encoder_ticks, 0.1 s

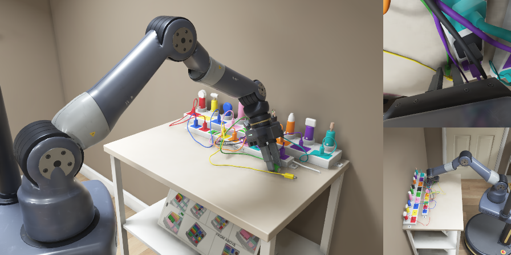R joints -19 61 57 -32 66 103, 653 87 16, 16 -46 -87, 94 33 -1, 23. Torso joints 435. Base. Camera 151 -653 481, 29 88 -37, 95 -31 0
1835,2741,2691,1684,2801,3224,23,435,0,0,2048

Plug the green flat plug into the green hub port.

1835,2741,2689,1685,2803,3223,0,435,0,0,2048
